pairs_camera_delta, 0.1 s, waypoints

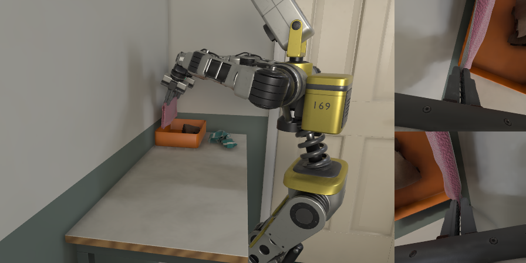R -106 -188 1527, -41 84 35, -90 -44 1, 4. L -138 -135 1334, -39 82 41, 90 43 1, 4. Base. Camera 1227, 2 -96 -26

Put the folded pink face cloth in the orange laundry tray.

R: position x=-2 y=-2 z=+6 rotation rx=+0.4 ry=-0.1 rz=+0.5 grip=-4 | L: position x=-2 y=-2 z=+5 rotation rx=+0.4 ry=-0.2 rz=+0.9 grip=-4 | base forward=+0 left=+0 turn_left=+0.0
